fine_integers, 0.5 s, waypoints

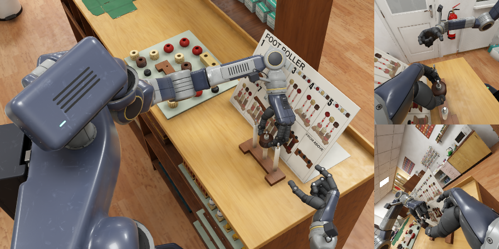R 533 29 1022, -36 93 0, 93 36 0, 50, tips 15 3 124, 15 91 125, 6 44 75, -10 40 66, -21 39 60. L 480 210 975, -45 -23 -86, -45 89 0, 35, tips 16 -21 124, 24 -71 125, 6 -71 126, -10 -43 56, -22 -42 51. Base. Camera 231 -490 1972, 1 63 -78, 99 -14 -10
53303,2926,102248,-9357,-13652,-9281,4967,1533,256,12432,1547,9093,12519,611,4353,7474,-968,4009,6645,-2129,3896,6007,47985,20974,97544,6124,-25512,1616,3518,1579,-2083,12423,2396,-7086,12526,636,-7115,12552,-963,-4273,5605,-2185,-4158,5080,0,0,0

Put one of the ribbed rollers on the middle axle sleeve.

53305,2935,102234,-9359,-13652,-9279,4971,1529,255,12429,1551,9097,12516,611,4325,7469,-971,4012,6663,-2064,3922,5930,48002,21008,90070,6134,-25533,1594,2114,1579,-2483,12424,2396,-6886,12526,636,-6916,12552,-971,-4290,5590,-2153,-4160,5072,-2,-14,-2
